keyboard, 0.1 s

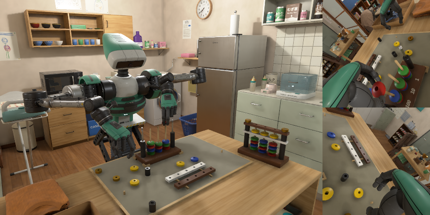R -157 410 811, 1 100 0, 91 -1 -41, 46, tips 15 16 124, 23 77 125, 7 77 126, -10 41 66, -21 39 59. L 14 373 1071, 0 100 0, -5 0 100, 31, tips 16 -24 124, 24 -69 125, 6 -70 125, -10 -42 56, -22 -42 51. Base. Camera 557, 0 27 96, 100 2 0

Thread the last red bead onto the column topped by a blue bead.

L> d1 f3 x15
